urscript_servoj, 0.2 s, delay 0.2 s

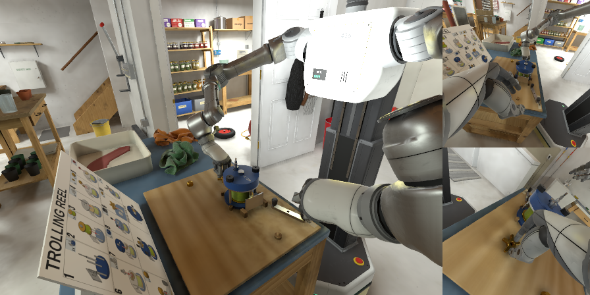R joints 57 45 -78 99 98 -48 -55, 547 -91 28, 0 0 -100, -26 96 0, 7, tips 16 34 134, 16 68 135, 7 47 76, -11 44 67. L joints 64 75 -77 82 149 -73 -44, 539 362 214, -56 -32 -76, -50 87 0, 36, tips 14 -25 134, 26 -76 135, 7 -76 136, -11 -43 71. Torso joints 804. Base. Camera 852 558 498, -39 -82 -43, -89 44 -4
servoj([0.9966, 0.7909, -1.3628, 1.7210, 1.7156, -0.8312, -0.9513]) # right
rq_move(238) # right
set_thumb([0.016, 0.034, 0.134]) # right
set_index([0.016, 0.068, 0.135]) # right
set_middle([0.007, 0.047, 0.076]) # right
set_ring([-0.011, 0.044, 0.067]) # right
servoj([1.1190, 1.3161, -1.3353, 1.4257, 2.6020, -1.2786, -0.7698]) # left
rq_move(168) # left
set_thumb([0.014, -0.025, 0.134]) # left
set_index([0.026, -0.076, 0.135]) # left
set_middle([0.007, -0.076, 0.136]) # left
set_ring([-0.011, -0.043, 0.071]) # left
set_torso([0.804])
set_base([0.000, 0.000, 0.0000])

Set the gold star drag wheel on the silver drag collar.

servoj([1.0245, 0.8103, -1.3742, 1.7508, 1.7265, -0.8280, -0.9289]) # right
rq_move(255) # right
set_thumb([0.017, 0.048, 0.129]) # right
set_index([0.018, 0.054, 0.131]) # right
set_middle([0.007, 0.047, 0.071]) # right
set_ring([-0.011, 0.045, 0.062]) # right
servoj([1.1191, 1.3173, -1.3352, 1.4267, 2.6024, -1.2787, -0.7699]) # left
set_thumb([0.015, -0.025, 0.134]) # left
set_ring([-0.011, -0.044, 0.070]) # left
set_base([0.000, 0.000, -0.0002])
